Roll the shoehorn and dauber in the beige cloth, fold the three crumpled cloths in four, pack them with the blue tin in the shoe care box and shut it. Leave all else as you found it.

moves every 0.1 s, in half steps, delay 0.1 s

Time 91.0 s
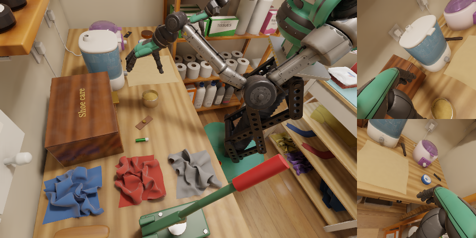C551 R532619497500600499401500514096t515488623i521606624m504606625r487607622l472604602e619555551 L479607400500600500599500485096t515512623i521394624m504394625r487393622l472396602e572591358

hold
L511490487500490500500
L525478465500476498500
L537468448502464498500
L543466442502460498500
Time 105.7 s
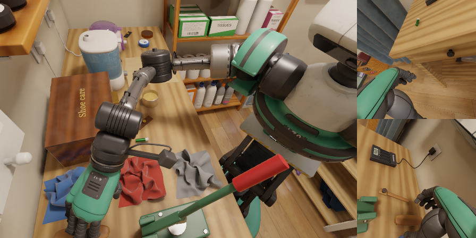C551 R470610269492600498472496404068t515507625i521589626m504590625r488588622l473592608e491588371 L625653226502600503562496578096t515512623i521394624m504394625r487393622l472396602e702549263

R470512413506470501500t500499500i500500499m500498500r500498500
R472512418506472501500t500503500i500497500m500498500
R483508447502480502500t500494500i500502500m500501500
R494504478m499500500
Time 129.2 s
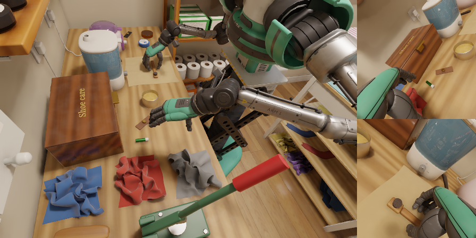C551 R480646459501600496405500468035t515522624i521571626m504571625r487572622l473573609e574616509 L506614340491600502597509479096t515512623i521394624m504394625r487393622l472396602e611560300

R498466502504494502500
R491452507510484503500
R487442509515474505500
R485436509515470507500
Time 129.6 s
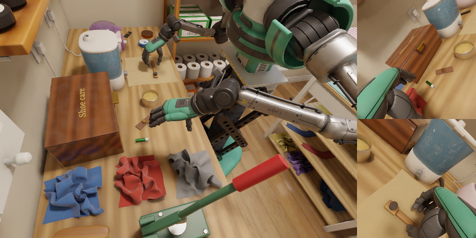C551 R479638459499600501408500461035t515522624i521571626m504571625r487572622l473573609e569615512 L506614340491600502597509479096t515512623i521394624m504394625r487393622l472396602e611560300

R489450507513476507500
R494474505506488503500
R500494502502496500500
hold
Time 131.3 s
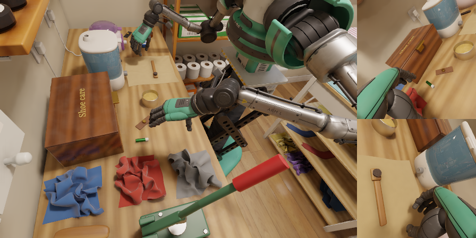C551 R463634476490596524447515417035t515522624i521571626m504571625r487572622l473573609e551616506 L506614340491600502597509479096t515512623i521394624m504394625r487393622l472396602e611560300

R458506524500442504500e455500466
R461506516497440506500e455498466
R465502507493440511500e457496468
R468498497489442513500e459492470
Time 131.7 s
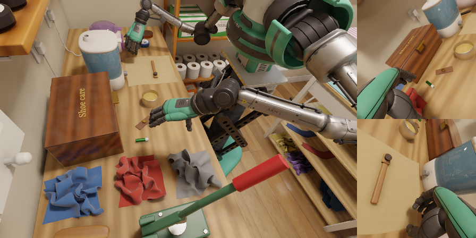C551 R454635479477596516483512402035t515522624i521571626m504571625r487572622l473573609e542615499 L506614340491600502597509479096t515512623i521394624m504394625r487393622l472396602e611560300

R471496493487448515500e463492471
R475494488486452517500e467492473
R479494486486460517500e474492478
R483494486487468515500e478492482
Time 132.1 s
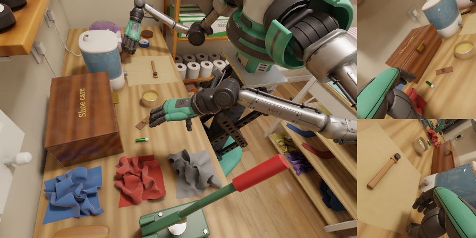C551 R448634477464593497516503401035t515522624i521571626m504571625r487572622l473573609e536613494 L506614340491600502597509479096t515512623i521394624m504394625r487393622l472396602e611560300

R487496489491476511500e483494488
R493498493495486507500e489498493
R496498498498494504500e496500496
hold
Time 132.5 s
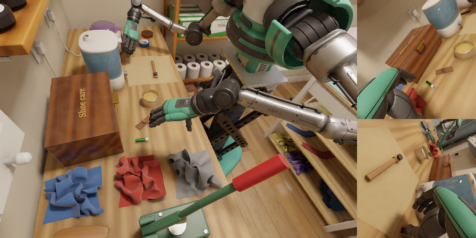C551 R446634475460591488527500404035t515522624i521571626m504571625r487572622l473573609e533613492 L506614340492600502597509479096t515512623i521394624m504394625r487393622l472396602e611560300

hold
R502500500
hold
Ri500501500
Rt499494501i499508501m500493497r500497499
Rt499483501i497520501m501481482r501483489l502490498
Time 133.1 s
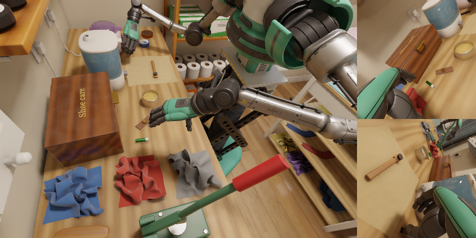C551 R446634475459591489527500404036t515521625i521573626m504570625r487571621l473573609e533613492 L506614340491600502597509479096t515512623i521394624m504394625r487393622l472396602e611560300

Rt500472500i496529499m502473463r502469469l505473486
Rt500472498i495525497m502481456r502473452l506466464
Rm501494472r502486460l504478457
Rt500492498m500498489r500499477l501493468
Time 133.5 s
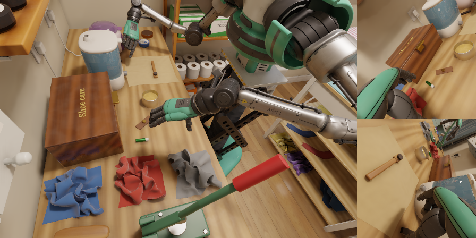C551 R446634475459591489527500404068t515490624i515604624m506544579r490539575l479538575e533613492 L506614340491600502597509479096t515512623i521394624m504394625r487393622l472396602e611560300

Ri500502499m500500495r500501492l500500485
Rl500500496
R498500500t500509501i500496501r500500498l500500498
R498504500500498502500t500512502i500492501m500500499
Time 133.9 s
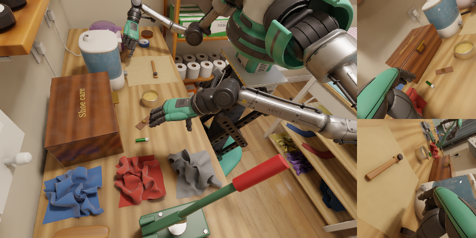C551 R446634475459591489527500404068t515490624i515601625m506544575r490540567l478538561e533613492 L506614340491600502597509479096t515512623i521394624m504394625r487393622l472396602e611560300

R496506502500496502500t500512501i500489500
R496508502502496502500t500512500
R494508503502496502500t500510500
R496508500500496502500t500511500i500495499
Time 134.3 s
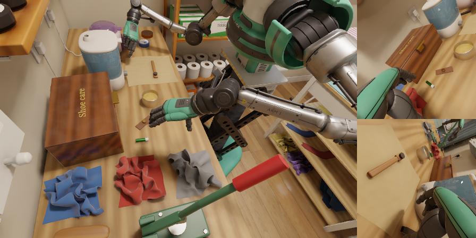C551 R445635475458590489529501404046t515506625i515590625m506544574r490540566l478539560e533612492 L506614340491600502597509479096t515512623i521394624m504394625r487393622l472396602e611560300

R496508502500496502500t500511500i500489500
R496508502500494502500t500510500i500488500
R496508502t500509500i500488500
R496508500500496502500t500499500i500498500
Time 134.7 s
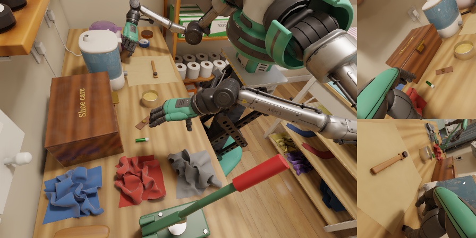C551 R444637475458590487533502405028t515518625i515577625m506544574r490540566l478539560e532612493 L506614340491600502597509479096t515512623i521394624m504394625r487393622l472396602e611560300

R496506500502496504500t500505499i500493499m500500499r500501499l501501499
R496506502502496504500t500501500i499497500m500499500r500501500l501500500
R496506502502496502500t500504500i500496500m500500501
Rt500503500i500497500m500500501
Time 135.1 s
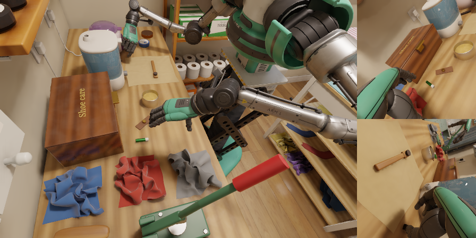C551 R444638476456589487535504406023t515520625i515573625m506543574r490541566l479539560e532612493 L506614340491600502597509479096t515512623i521394624m504394625r487393622l472396602e611560300

Rt500501500i500499500
Rt500504499i500496499m500500499
Rt500501500i499500500m500501500
R498500500m500501500
R486504497t500499500m500500501
R469510493500498500500t500499500
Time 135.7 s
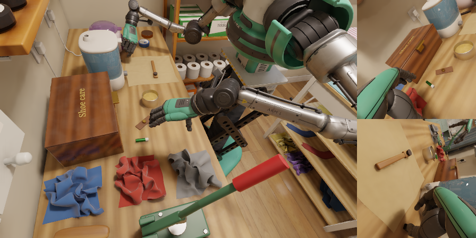C551 R443639476457589487535504407020t515523624i515571625m506544574r490541566l479539560e531611493 L506614340491600502597509479096t515512623i521394624m504394625r487393622l472396602e611560300

R457516490500496500500
R453516488500496500500
R455516488
R457514490500496502500
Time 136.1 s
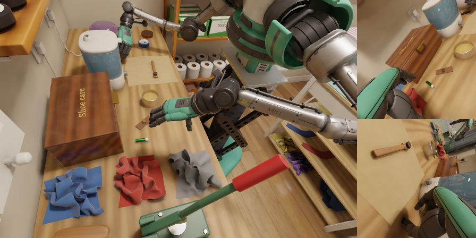C551 R435642474457589486538503407020t515522624i515571625m506543575r490541566l479539560e523605492 L506614340491600502597509479096t515512623i521394624m504394625r487393622l472396602e611560300

R467516493
R480518496
R490522497
R492520497
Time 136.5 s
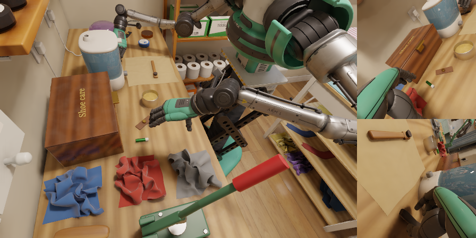C551 R429646472457589485539504408020t515522624i515571625m506543575r490541566l479539560e518601491 L506614340491600502597509479096t515512623i521394624m504394625r487393622l472396602e611560300

R494514499
hold
R500500500
hold
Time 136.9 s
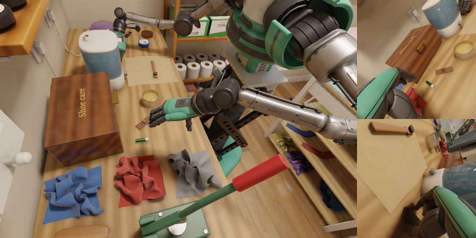C551 R428648472457589485539504408020t515522624i515571625m506543575r490541566l479539560e517601491 L506614340491600502597509479096t515512623i521394624m504394625r487393622l472396602e611560300

hold
R502504498496500498500
R502508498494500497500
R500506498494500497500
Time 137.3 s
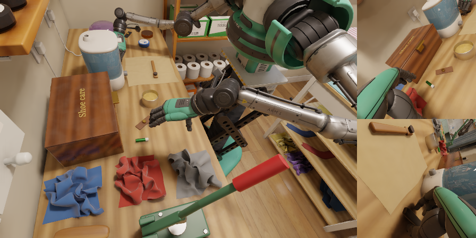C551 R428649472458589483539501408020t515522624i515571625m506543575r490541566l479539560e517600491 L506614340491600502597509479096t515512623i521394624m504394625r487393622l472396602e611560300

hold
R500502500i501500500
hold
hold
Rt500505500i500496500
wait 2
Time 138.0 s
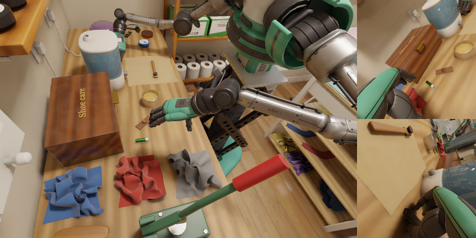C551 R428649471458589482539500408018t515524624i515571625m506543575r490541566l479539560e516600491 L506614340491600502597509479096t515512623i521394624m504394625r487393622l472396602e611560300

Rt500504500i500495500
Rt500504500i500495500
Ri500495500
Rt501504500i501494500
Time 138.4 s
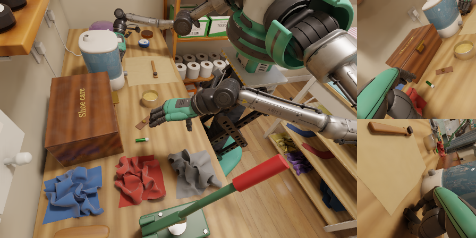C551 R428649471458589482539500408011t515529624i515567626m506543575r490541566l479539560e516600491 L506614340491600502597509479096t515512623i521394624m504394625r487393622l472396602e611560300

Rt501504500i501493500
Ri501493499
Rt500504500i501492499
Rt500504499i501492498m500500499l500500499
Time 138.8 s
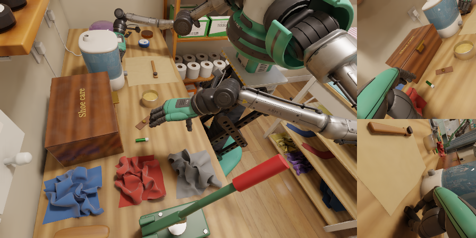C551 R428649471458589482539500408007t515532625i515564626m506543575r490541566l479539560e516600491 L506614340491600502597509479096t515512623i521394624m504394625r487393622l472396602e611560300

Rt501512496i502485495m500500497r500500498l500500498
Rt502520492i504478491r500500497l501500497
Rt502521492i504478492m500500497
Rt503522492m500500497r500500497l501501497
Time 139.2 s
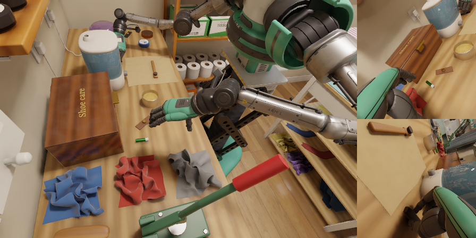C551 R428649471458589482539500408005t515533624i515561625m506544572r490541564l479539558e516600491 L506614340491600502597509479096t515512623i521394624m504394625r487393622l472396602e611560300

Rt502522492m500500497r500500497
Rm500500497l500500498
Rm500500497r500500497l500500498
hold
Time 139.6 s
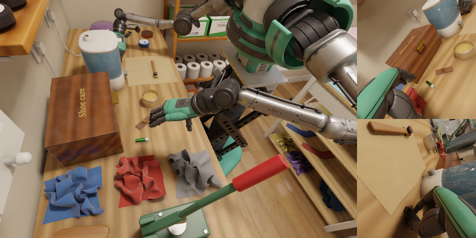C551 R428649471458589482539500408005t515533624i516561626m506544568r490540560l479540554e516600491 L506614340491600502597509479096t515512623i521394624m504394625r487393622l472396602e611560300

Rm500500497r500501497l500501498
hold
Rm500500497r500501498l500501498
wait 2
R502498502t503522492m500501499r500501499l500501499
R502490502
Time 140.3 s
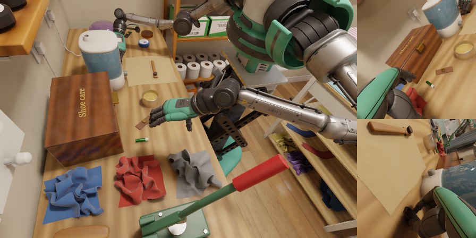C551 R428649471458589482539500408005t515533624i516561626m507544564r490542557l478541551e516600491 L506614340491600502597509479096t515512623i521394624m504394625r487393622l472396602e611560300

R502484502t502518494i502482494m500501499
R502482502t502512496i501488496r499501499
R502482502t501510497i501490497
R502482500
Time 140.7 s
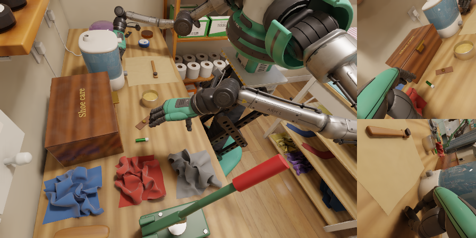C551 R428645472458589482539500408006t516533624i515562626m507545563r490543556l478542551e517600491 L506614340491600502597509479096t515512623i521394624m504394625r487393622l472396602e611560300

R502482500
R502484500
hold
hold
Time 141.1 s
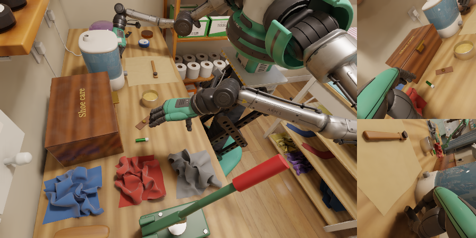C551 R429642472458589482539500408006t516532624i515562626m507545563r489543556l478542551e517601491 L506614340491600502597509479096t515512623i521394624m504394625r487393622l472396602e611560300

hold
R524490504500504500500
R549482509502510498500
R565478510502512496500t501512497i502489497
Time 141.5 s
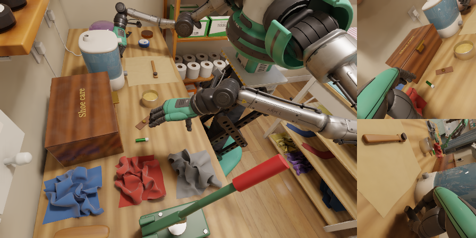C551 R433641473458589484536500407006t516532624i515562626m507545563r489543556l478542551e522605492 L506615340492600502597509479096t515512623i521394624m504394625r487393622l472396602e611560300

R563478510500512496500t501514496i502487496e558542498
R561480510500512496500t501516495i503485495
R559482508500512496500t501518494i503482494
R552486497502518498500t501520493i503480493
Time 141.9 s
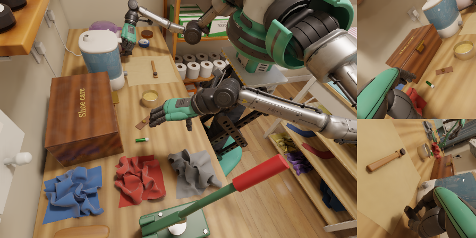C551 R446637475459590488528500404006t516533624i516562626m507545563r489543556l478542551e533613492 L506614340491600502597509479096t515512623i521394624m504394625r487393622l472396602e611560300

R545492488500526498500t502522492i503479492e558530494
R540494480500530498500e560526500
R538494480500530498500t501515495i502485495e558522500
R538494480500530500500t501510497i501490497e558518500
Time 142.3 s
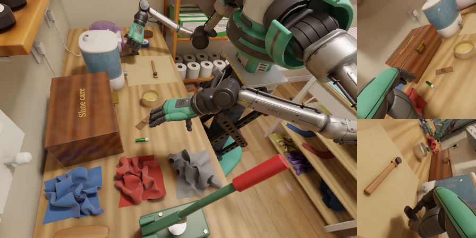C551 R454635472459591496509500400005t516533624i516562626m507545563r489543556l478542551e545618492 L506614340492600502597509479096t515512623i521394624m504394625r487393622l472396602e611560300

R538496480500530500500t500510497e559516506
R538496480500530498500e558510515
R538496480500530498500e556506519
R538494480500528500500e554504519
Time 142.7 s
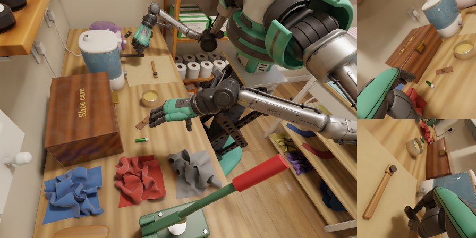C551 R462634468460591505488500401006t516533624i516562626m507545563r489543556l478542551e557620494 L506614340491600502597509479096t515512623i521394624m504394625r487393622l472396602e611560300

R536496482500528500500e554504517
R533498483500530500500e549504503
R527502483500532500500e546502500
R525506486500534500500e543500504
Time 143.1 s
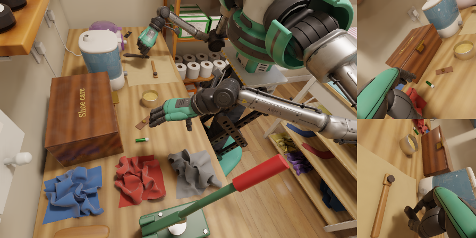C551 R469634465462591513468500405006t516533624i516562626m507545563r489543556l478542551e567621496 L506614340491600502597509479096t515512623i521394624m504394625r487393622l472396602e611560300

R523506486500534500500e539496510
R523506486500534500500e535496509
R523504486500532500500e534498495
R525506486500532500500e531500491
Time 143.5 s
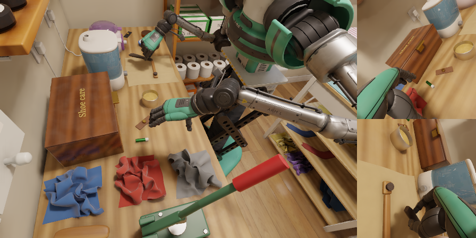C551 R473635463466592522447500415006t516533624i516562626m507545563r489543556l478542551e574621497 L506614340492600502597509479096t515512623i521394624m504394625r487393622l472396602e611560300

R523504486500534502500e528500495
R523504486500534502500e522498500
R523504486500534500500t501512496e516498500
R523504486500534500500t501510497i501490497e512496499
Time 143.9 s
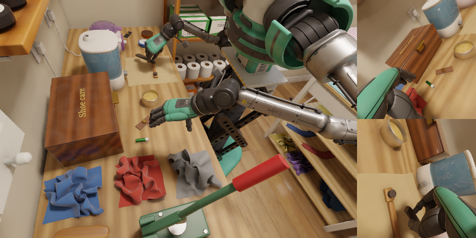C551 R478636460472591529428500430006t516533624i516562626m507545563r489543556l478542551e579620496 L506614340491600502597509479096t515512623i521394624m504394625r487393622l472396602e611560300

R523504486502534500500e510498497
R523504486502532500500t501512496i502488496e506498497
R523506486500532500500t501515495i503486495e502500496
R523506486500532500500t501517494i503484494e498502496
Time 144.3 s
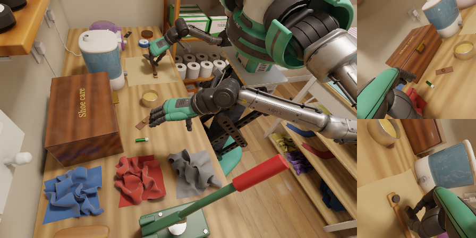C551 R483637457479591535414500448006t516533624i516562626m507545563r489543556l478542551e581620495 L506614340491600502597509479096t515512623i521394624m504394625r487393622l472396602e611560300

R523506486500534500500t501515495i502486495e493504495
R523504486500534500500t501517495i502484495e489504495
R521504488500532500500t501519494i502482494e487502495
R513500493500520500500t502521493i503480493e489502495
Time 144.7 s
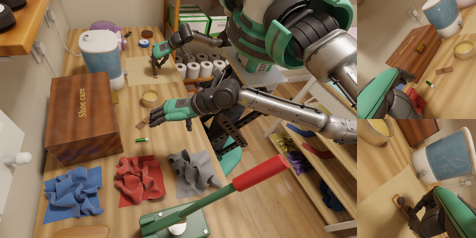C551 R488639455487591538405500469005t516534624i516562626m507545563r489543556l478542551e579621494 L506614340491600502597509479096t515512623i521394624m504394625r487393622l472396602e611560300

Rt501521492i503478492e494500497
Rt501518493i503481493
Rt500511496i502487496
Rt500509497i502490497
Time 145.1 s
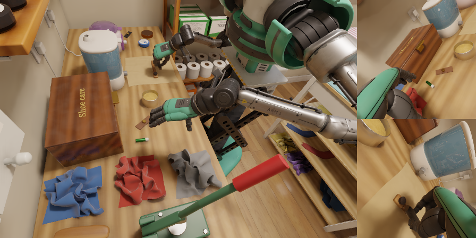C551 R489638454489591539404500473005t516533624i515562626m507545563r489543556l478542551e579621494 L506614340491600502597509479096t515512623i521394624m504394625r487393622l472396602e611560300

R500508500
R504518502502498500500
R506528503504494500500
R506532503502492502500
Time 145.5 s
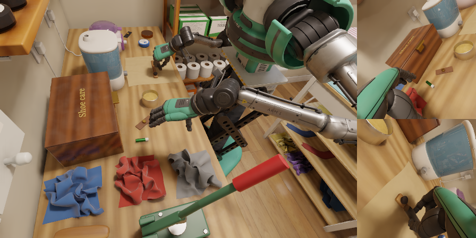C551 R489642455488591540404500471006t516533624i516562626m507545563r489543556l478542551e580620496 L506614340492600502597509479096t515512623i521394624m504394625r487393622l472396602e611560300

R504528504
R504522502500498500500
R500518500
R500516500
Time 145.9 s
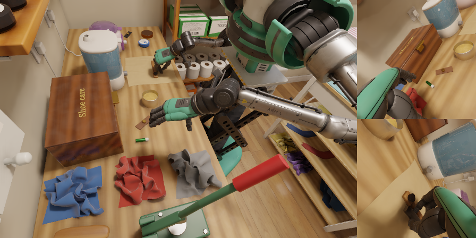C551 R490647455487591540405500469006t516533624i516562626m507545563r489543556l478542551e582619498 L506614340491600502597509479096t515512623i521394624m504394625r487393622l472396602e611560300

R500512500
hold
hold
hold
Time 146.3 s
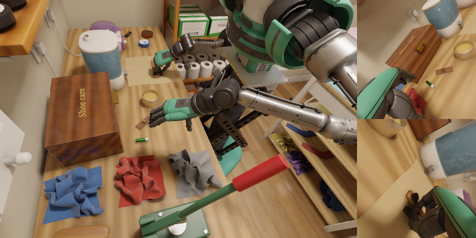C551 R490648455487591540405500469006t516533624i516562626m507545563r489543556l478542551e582619498 L506614340491600502597509479096t515512623i521394624m504394625r487393622l472396602e611560300

Rt500505499i500495499
Rt501500500i500499500
Rt500499500i500501500
Rt500499500i500502500
Rt500498500i500502500
